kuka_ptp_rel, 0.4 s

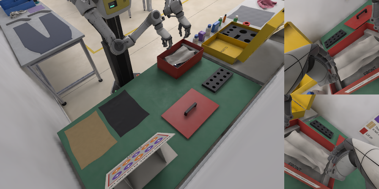R joints 39 2 -71 102 0 -104 82, 489 146 1015, 0 0 -100, 100 0 0, 25, tips 15 30 134, 25 71 135, 6 71 135, -11 44 72. L joints 2 58 -30 131 19 -70 55, 490 344 1010, 0 0 -100, -100 0 0, 24, tips 15 -30 134, 25 -71 135, 7 -70 135, -11 -44 71. Torso joints 918. Base. Camera 1175 -598 1727, -52 33 -79, 65 75 -11

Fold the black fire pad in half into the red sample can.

R: PTP_REL {A1 0.05, A2 -0.12, A3 -0.04, A4 -0.14, A5 -0.01, A6 -0.02, A7 0.01}
R: GRIP(24.6)
L: PTP_REL {A1 -0.13, A2 0.08, A3 0.11, A4 -0.06, A5 0.07, A6 0.21, A7 -0.04}
SET_base({forward 1.7, left -79.6, turn_left 0.00})
